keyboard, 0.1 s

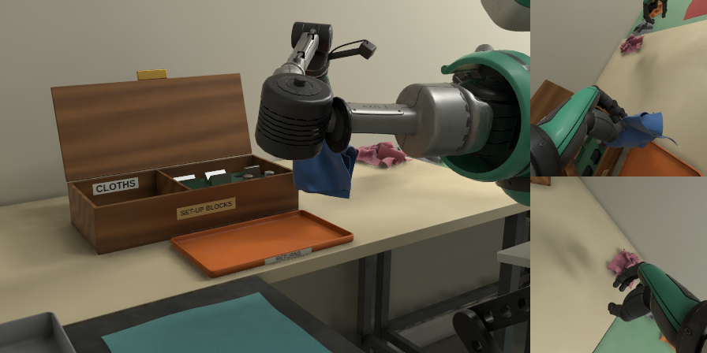R 449 317 1544, 1 100 -1, -79 1 62, 31, tips 15 24 125, 24 70 125, 6 70 125, -10 40 66, -21 39 59. L 111 242 1207, 1 100 1, -9 2 -100, 0, tips 14 -33 124, 24 -48 125, 6 -48 125, -10 -43 56, -22 -42 51. Base. Camera 434, 0 27 96, 100 1 0

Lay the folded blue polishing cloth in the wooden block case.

L> a12 s10 q3 x1
